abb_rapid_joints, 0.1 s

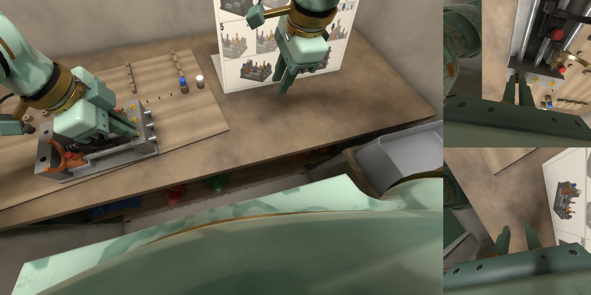R joints 119 56 -99 126 135 -107 20, 415 -223 967, 0 1 -100, 99 -11 0, 30. L joints 91 50 -71 133 126 -107 30, 388 135 949, 3 -25 -97, 100 7 1, 9. Torso joints 243. Base. Camera 165 -15 1253, 39 -10 -91, -25 -97 0
T_ROB_R: MoveAbsJ [119.5,55.9,-98.9,126.2,135.2,-107.2,19.8], vmax, fine, tool0;
T_ROB_R: g_MoveTo 30.3;
T_ROB_L: MoveAbsJ [90.6,49.6,-70.7,132.9,126.2,-106.7,30.4], vmax, fine, tool0;
T_ROB_L: g_MoveTo 9.0;
Set_torso [243.0];
Set_base [0.0,0.0,0.0];

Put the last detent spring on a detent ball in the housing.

T_ROB_R: MoveAbsJ [119.5,55.9,-98.9,126.1,135.2,-107.2,19.8], vmax, fine, tool0;
T_ROB_L: MoveAbsJ [90.1,50.0,-70.7,132.9,125.7,-106.5,30.0], vmax, fine, tool0;
T_ROB_L: g_MoveTo 0.0;
Set_base [-0.1,0.0,0.0];
